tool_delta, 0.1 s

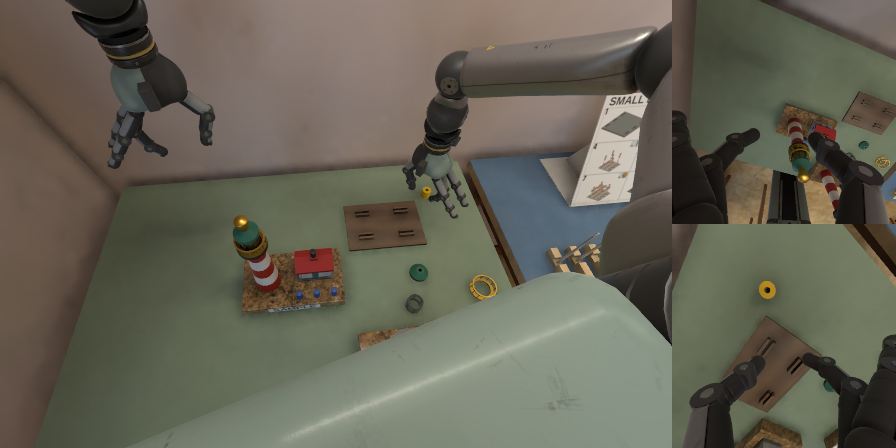R 223 621 498, 3 100 -4, 73 -5 -68, 42, tips 0 -31 145, 23 103 129, 0 29 147, -23 102 130. L -261 364 397, -1 100 0, 93 1 36, 55, tips 0 37 145, 23 -102 129, 0 -36 147, -23 -103 129. Base. Head -21 57. Camera 1529, 0 84 54, 100 0 0

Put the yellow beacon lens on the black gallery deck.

R546490531501501502499t500500500i500499500m500500500r500502499 L501500500500500500501t500501500i500500500m500500500r500501501 B500500500
